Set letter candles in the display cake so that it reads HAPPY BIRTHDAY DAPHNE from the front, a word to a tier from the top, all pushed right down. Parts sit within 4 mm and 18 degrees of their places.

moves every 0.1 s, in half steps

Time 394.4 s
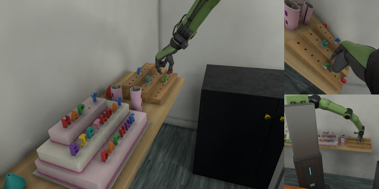C528 R522595481508599511403505524010t515529624i515565626m506543574r490540566e561494427

hold
R501508498502506501500
R501518498504510501500
R500528497506514502500
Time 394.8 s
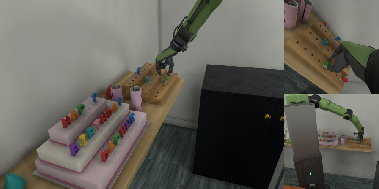C528 R522598481508599513404504528010t515529624i515565626m506543574r490540566e561495426

R498534499507516505500
R501534498507514505500
R501530498505510503500
R500518500503506502500
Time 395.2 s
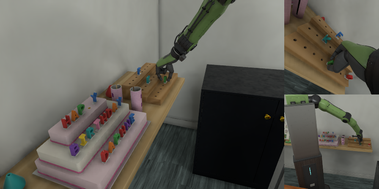C528 R522605481506599516407500538010t515529624i515565626m506543574r490540566e562503422

hold
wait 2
Rt500503501i500494500
hold
Rt500504500i501493499
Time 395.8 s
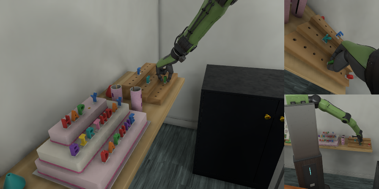C528 R522605481506598516407500538006t515531625i515561626m506543574r490540566e562504421

Rt500506500i501493500
hold
Rt500505500i501494500
Rt501504498i501495498
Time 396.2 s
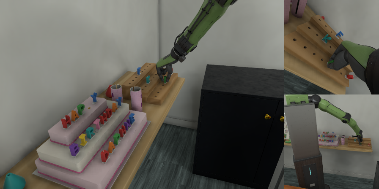C528 R522605481506598516407500538000t515535625i516556627m506543574r490540566e562504421

Rt501508497i501492496m500500497r500500497
R500494500498498499500
R499480502497496498500t500510497i501491497m500500497r500500497
R499460504493488495500m500500497r500500497
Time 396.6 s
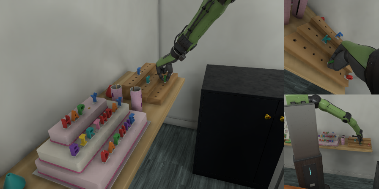C528 R522603481507599515407501537000t515535624i516556625m506544571r490540563e562502423

R499442504489480495500t501509498m500500497
R488440489485468494500m500500497r500500497
R468450458482454497500
R445468432484450499500m500500497r500501498
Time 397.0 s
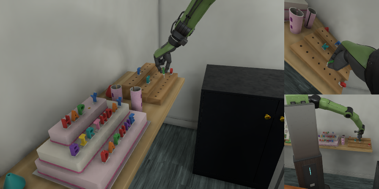C528 R520592480508599508402507518000t515535625i516555626m506544568r490540560e559490428

R427488412489460495500
R416500407499472494500
R412504414509482494500m500501499r500501499
R418504428521488495500
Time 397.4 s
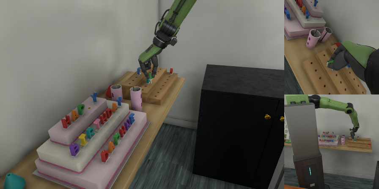C528 R504590461510599506401510490000t515535625i516556626m506544565r490541558e551482431

R431500442527494497500
R444494451531498497500
R453488455534498500500
R456478455536502501500
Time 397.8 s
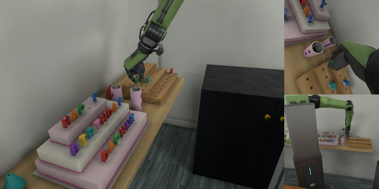C528 R489589448512594531402516489000t515535625i516556626m506545565r490542557e544477432

R454464451538506505500
R449450437534512511500
R445442418522522520500
R441440407512528525500
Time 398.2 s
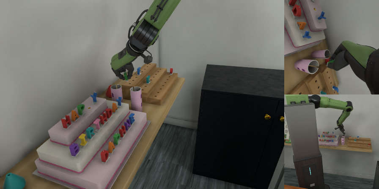C528 R477579435508586551400508502000t515535625i516556626m506545565r490542557e545481431

R437444402499530526500
R431448400487530525500
R426452400481530523500
R428460401476530517500
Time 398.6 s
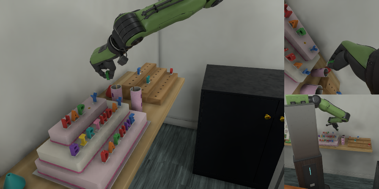C528 R465569415503589545403492522000t515535625i516555626m506545565r490542557e549508420

R431472403470530511500
R442490415471528507500
R459508437476522500500
R476514461485514497500
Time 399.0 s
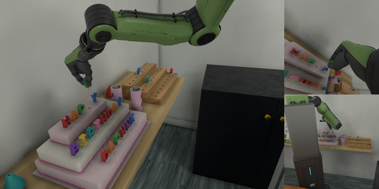C528 R451565393506597523411494546000t515535625i516555626m506545565r490542557e539529400

R490508483494506498500
hold
R502500501500500500500
hold
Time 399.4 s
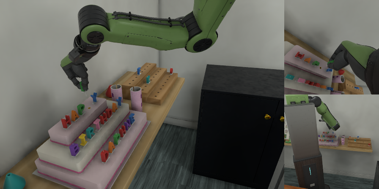C528 R450566391507598520412497548000t515535625i516555626m506545565r490542557e537531397

hold
R502522501497498500500
R502544501497494500500t502509497r500501500
R502546501497494500500
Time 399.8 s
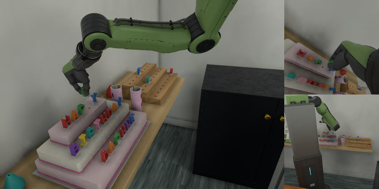C528 R450572391507598519411498546000t515535625i516555626m506545565r490542557e538531396

R502538501497496500500
R502530501497496500500
R500522500
R500520500498496499500
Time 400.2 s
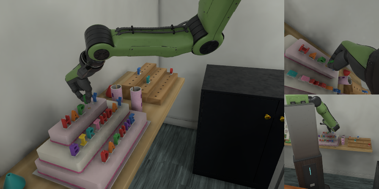C528 R450579391507598517410498544000t515535624i516555626m506545565r490543557e540532395

R500520500
R500522500500496500500
R500520500499496502500
hold
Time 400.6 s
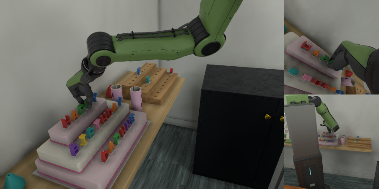C528 R450583391506598516409499541000t515535624i516555626m506545565r490543557e541533394

R501502498500500500500
hold
R500502500
Rt501507498i501494498
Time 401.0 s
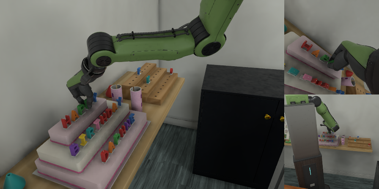C528 R450583391506598516409499541000t515535624i516555626m506545565r490543557e541533394

R500500500t500502499i500498499
Rt500499500i500501500
R500498500t500498500i500502500
Rt500497500i499503500
